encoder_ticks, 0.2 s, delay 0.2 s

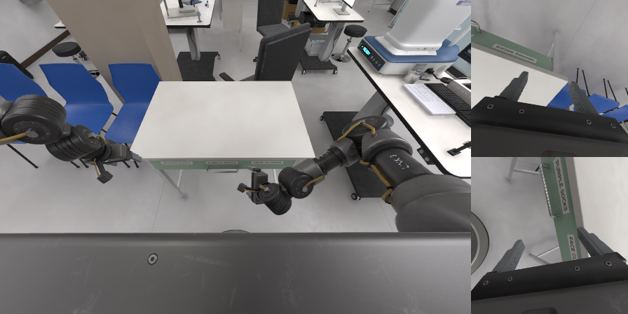R joints 68 21 -126 127 -7 -79 43, 393 -60 806, 61 30 -74, 77 0 64, 104. L joints 103 68 -118 132 -68 -25 -19, 425 411 921, 32 5 -95, -17 98 -1, 80. Torso joints 749. Base. Camera 119 0 1431, 53 0 -85, 0 -100 0
2826,2290,609,3498,1963,1144,2542,104,3221,2818,704,3551,1271,1768,1827,80,749,0,0,2048

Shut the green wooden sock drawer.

2604,2447,896,3558,1954,1155,2259,110,3224,2818,704,3553,1269,1769,1830,80,749,0,0,2048
